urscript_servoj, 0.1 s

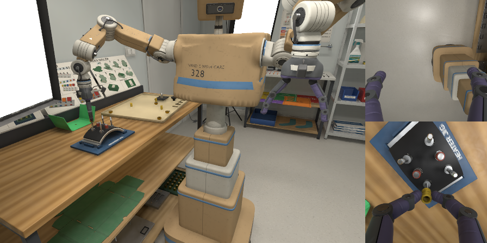R joints -41 126 17 96 -56 23 71, 357 -506 133, 0 0 -100, 64 77 0, 12, tips 0 -14 146, 0 15 146. L joints 144 35 -134 100 -75 39 -126, 389 332 285, 0 0 -100, 0 -100 0, 126, tips 0 75 146, 0 -74 147. Torso joints 499. Base. Camera 1003 299 485, -83 -41 -38, -44 90 -2
servoj([-0.7104, 2.2025, 0.2892, 1.6813, -0.9797, 0.3938, 1.2454]) # right
rq_move(230) # right
set_thumb([0.000, -0.014, 0.146]) # right
set_index([0.000, 0.015, 0.146]) # right
servoj([2.5094, 0.6086, -2.3327, 1.7469, -1.3043, 0.6754, -2.1976]) # left
rq_move(0) # left
set_thumb([0.000, 0.075, 0.146]) # left
set_index([0.000, -0.074, 0.147]) # left
set_torso([0.499])
set_base([0.000, 0.000, 0.0000])

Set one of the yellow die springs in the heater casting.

servoj([-0.7280, 2.1992, 0.2912, 1.6788, -0.9665, 0.3833, 1.2475]) # right
rq_move(255) # right
set_thumb([0.000, -0.009, 0.144]) # right
set_index([0.000, 0.007, 0.143]) # right
